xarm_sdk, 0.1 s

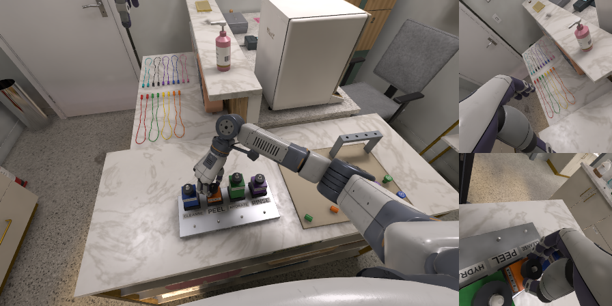R 465 -29 95, 0 -1 -100, -57 82 -1, 26, tips 15 26 124, 24 67 125, 6 66 125, -10 43 56, -22 41 51. L 620 82 559, 0 0 -100, -100 0 0, 96, tips 15 12 123, 21 -106 124, 4 -106 125, -13 -107 122, -28 -104 102. Base. Camera 125 -15 687, 62 -13 -77, -20 -98 0
right.set_servo_cartesian([465.4, -29.5, 95.1, -179.6, -0.2, -145.0])
right.set_gripper_position(230)
right.move_thumb(15.2, 25.7, 124.2)
right.move_index(23.6, 67.2, 125.3)
right.move_middle(6.0, 66.1, 125.0)
right.move_ring(-9.9, 43.1, 56.1)
right.move_little(-21.7, 41.3, 50.8)
left.set_servo_cartesian([620.2, 81.7, 559.1, 180.0, -0.1, -90.0])
left.set_gripper_position(850)
left.move_thumb(15.1, 12.0, 123.1)
left.move_index(21.1, -105.7, 124.2)
left.move_middle(4.0, -106.2, 125.3)
left.move_ring(-12.5, -106.9, 121.5)
left.move_little(-28.1, -104.4, 102.2)
base.move(0.0, 0.0, 0.0)

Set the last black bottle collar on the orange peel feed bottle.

right.set_servo_cartesian([465.9, -30.8, 95.1, -179.7, 0.2, -172.4])
right.set_gripper_position(100)
right.move_thumb(17.2, 46.6, 118.2)
right.move_index(22.0, 56.8, 122.5)
right.move_middle(5.5, 57.2, 121.9)
right.move_ring(-10.1, 43.0, 55.9)
right.move_little(-21.3, 41.3, 50.8)
left.set_servo_cartesian([619.7, 80.5, 559.8, 180.0, 0.0, -90.0])
base.move(0.0, -0.1, 0.0)
